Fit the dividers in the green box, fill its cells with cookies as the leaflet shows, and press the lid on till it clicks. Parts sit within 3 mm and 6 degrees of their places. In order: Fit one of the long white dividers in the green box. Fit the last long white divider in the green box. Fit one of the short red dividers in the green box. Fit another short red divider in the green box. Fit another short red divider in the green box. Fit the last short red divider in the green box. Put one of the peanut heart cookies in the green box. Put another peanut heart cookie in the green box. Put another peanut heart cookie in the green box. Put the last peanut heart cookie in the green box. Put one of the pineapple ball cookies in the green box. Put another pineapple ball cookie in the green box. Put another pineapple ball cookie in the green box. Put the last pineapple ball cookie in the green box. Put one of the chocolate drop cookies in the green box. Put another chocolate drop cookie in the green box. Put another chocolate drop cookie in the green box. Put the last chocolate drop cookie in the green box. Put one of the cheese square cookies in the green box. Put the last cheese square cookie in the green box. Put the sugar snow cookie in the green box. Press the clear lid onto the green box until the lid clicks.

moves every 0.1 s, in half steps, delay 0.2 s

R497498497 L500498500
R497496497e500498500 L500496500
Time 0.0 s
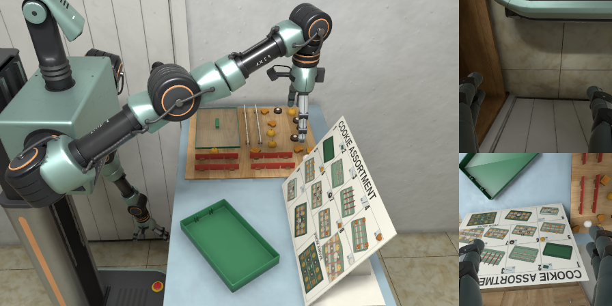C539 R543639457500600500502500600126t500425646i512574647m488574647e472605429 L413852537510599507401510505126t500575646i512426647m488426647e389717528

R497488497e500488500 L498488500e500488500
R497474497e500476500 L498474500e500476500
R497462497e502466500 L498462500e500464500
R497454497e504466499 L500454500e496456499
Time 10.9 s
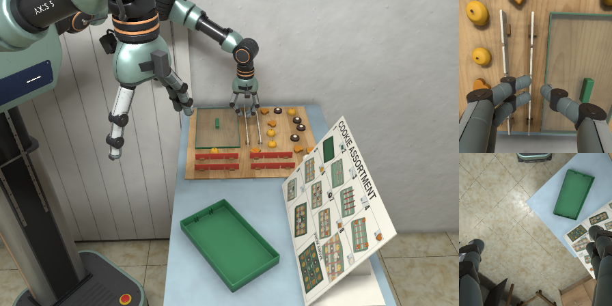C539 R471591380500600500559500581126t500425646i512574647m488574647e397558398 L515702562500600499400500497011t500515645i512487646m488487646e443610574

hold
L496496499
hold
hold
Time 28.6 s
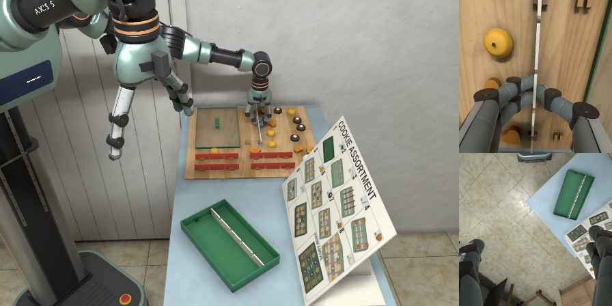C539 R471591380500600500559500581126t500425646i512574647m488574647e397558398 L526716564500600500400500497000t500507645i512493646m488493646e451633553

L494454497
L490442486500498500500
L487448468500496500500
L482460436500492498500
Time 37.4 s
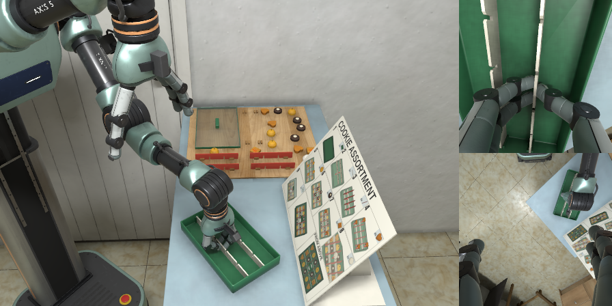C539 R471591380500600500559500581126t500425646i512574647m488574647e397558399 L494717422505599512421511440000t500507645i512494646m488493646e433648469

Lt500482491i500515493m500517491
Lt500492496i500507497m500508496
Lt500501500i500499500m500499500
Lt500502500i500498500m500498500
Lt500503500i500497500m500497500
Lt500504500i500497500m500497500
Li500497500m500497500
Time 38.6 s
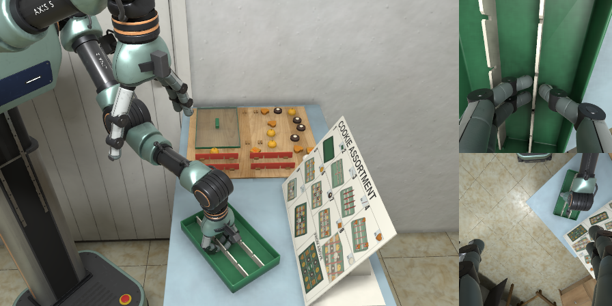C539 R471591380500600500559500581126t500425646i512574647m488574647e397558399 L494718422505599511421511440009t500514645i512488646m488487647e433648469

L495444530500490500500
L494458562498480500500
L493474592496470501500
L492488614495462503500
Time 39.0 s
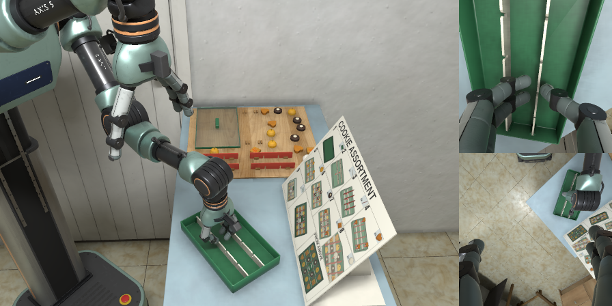C539 R471591379500600500559500581126t500425646i512574647m488574647e397558399 L494707427505599511425510435012t500515646i512486647m488486647e430653473

L491494620496460501500
L491500620496460501500
L491500618496462501500
L491498616496462501500
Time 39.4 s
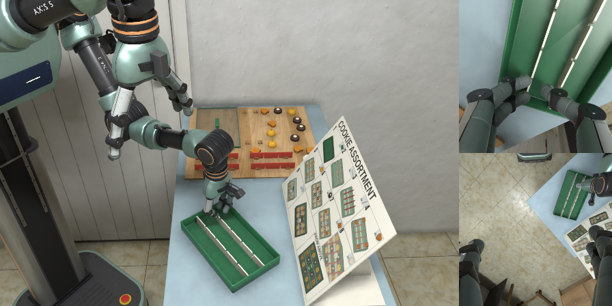C539 R471591380500600500559500581126t500425646i512574647m488574647e397558399 L492706451501600508446507416012t500515646i512486647m488486647e428662493

L489498616496460501500
L491500618496460499500
L491500616496462499500
L489500616494462499500
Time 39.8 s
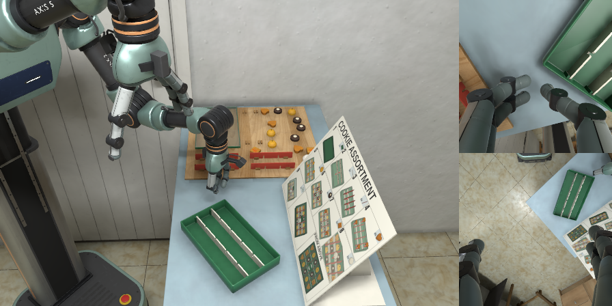C539 R471591380500600500559500581126t500425646i512574647m488574647e397558399 L491706472499600505468504405012t500515646i512486647m488486647e429664520

L490502614494462499500
L489508593496468499500
L491514565498476500500
L494512536498486500500
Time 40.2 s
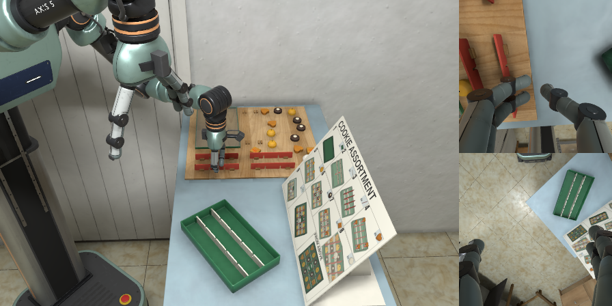C539 R471591380500600500559500581126t500425646i512574647m488574647e397558398 L490707496500600501494501400012t500515646i512486647m488486647e430653550

L498506514
hold
hold
L496506499
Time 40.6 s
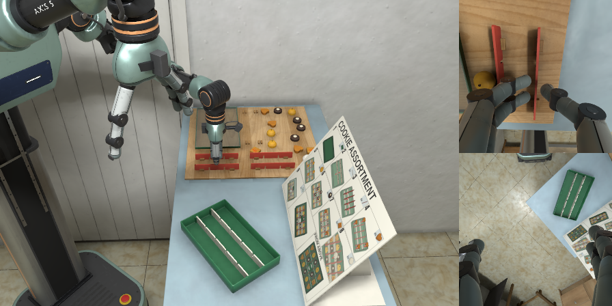C539 R471592380500600500559500581126t500425646i512574647m488574647e397558398 L490709503500600500503500400012t500515646i512486647m488486647e430649556

L496516499
L496524499500498500500
L498526500
L498522500
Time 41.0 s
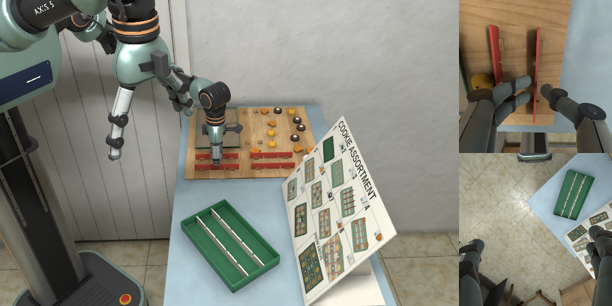C539 R471591380500600500559500581126t500425646i512574647m488574647e397558398 L489711503500600500502500400012t500515646i512486647m488486647e428651554

L498514498
hold
hold
hold
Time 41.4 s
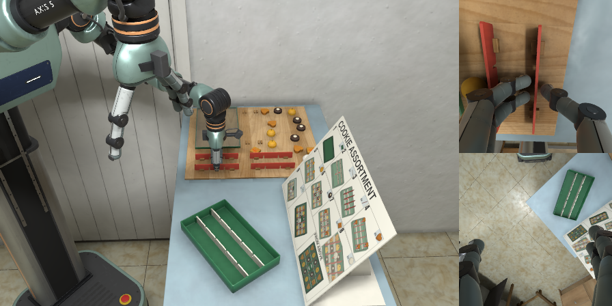C539 R471592380500600500559500581126t500425646i512574647m488574647e397558398 L490716502500600500503500400012t500515646i512486647m488486647e427653552

Lt500494500i500506500m500505500
hold
Lt500494500i500506500m500505500
Lt500494500i500506500m500505500
Lt500499500i500502500m500505500
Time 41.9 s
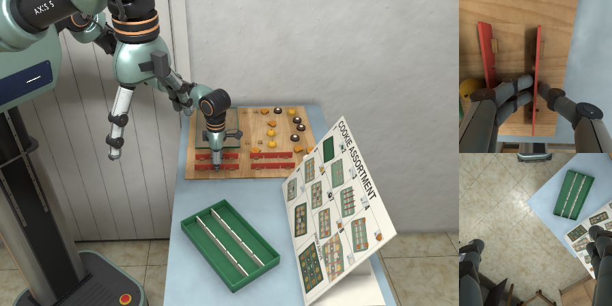C539 R471591380500600500559500581126t500425646i512574647m488574647e397558398 L490716502500600500503500400003t500510646i512491647m488490647e427653552

Lt500495498i500505498m500503499
Lt500486492i500511494m500509495
Lt500478487i500517491m500514492
Lt500476486i500519490m500516491
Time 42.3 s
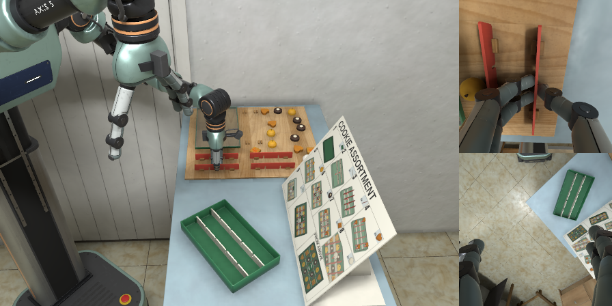C539 R471591380500600500559500581126t500425646i512574647m488574647e397558398 L490716502500600500503500400000t500509646i512492647m488492647e427653552

L498488500t500478487
L498468500m500516492
L497452493500498498500
L497446481502494498500
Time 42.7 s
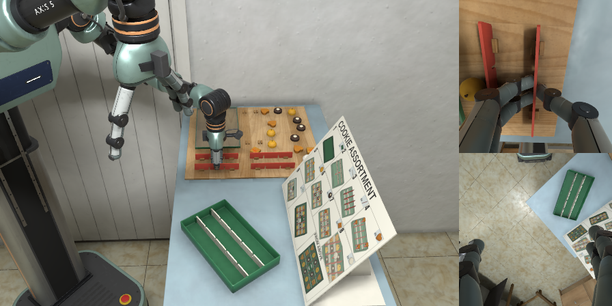C539 R471592380500600500559500581126t500425646i512574647m488574647e397558398 L490715502500600500503500400000t500507645i512493647m488493646e428652553

L497454457502488498500
L498466427502480498500
L495480404504474499500
L495490392506470499500
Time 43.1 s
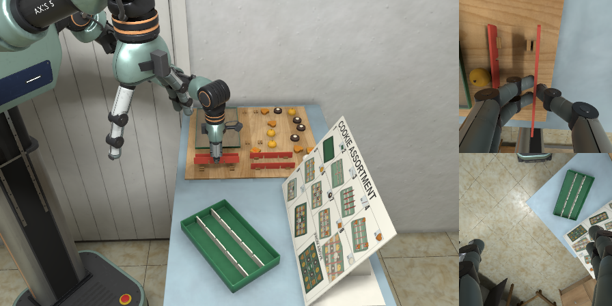C539 R471591380500600500559500581126t500425646i512574647m488574647e397558398 L490705494501600501511501401000t500507645i512493647m488493646e430655546

L495496392506470499500
L495496392505470497500
L495496392505470497500
L495498392507470497500
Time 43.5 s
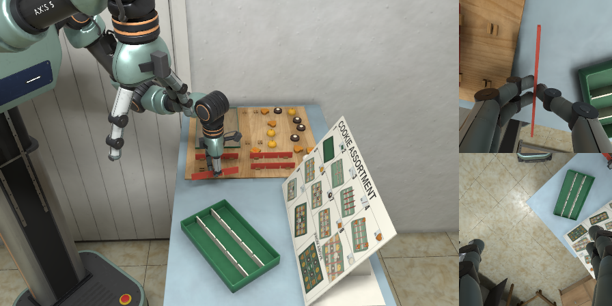C539 R471592379500600500559500581126t500425646i512574647m488574647e397558398 L489704475501600504530504405000t500507645i512493647m488493646e427665516

L495500394506470499500
L495504394504470499500
L496508410504474499500
L496514435502482498500
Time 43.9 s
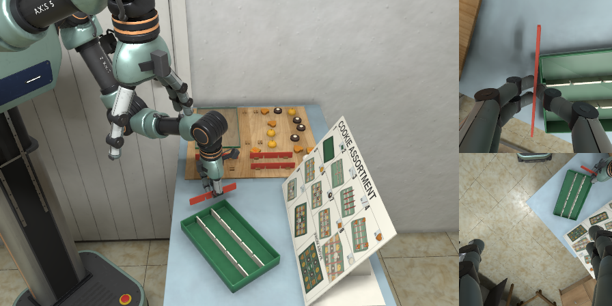C539 R471591380500600500559500581126t500425646i512574647m488574647e397558399 L488704453500600509550507413000t500507645i512493647m488493646e425663491

L498514465500490498500
hold
hold
L498498502
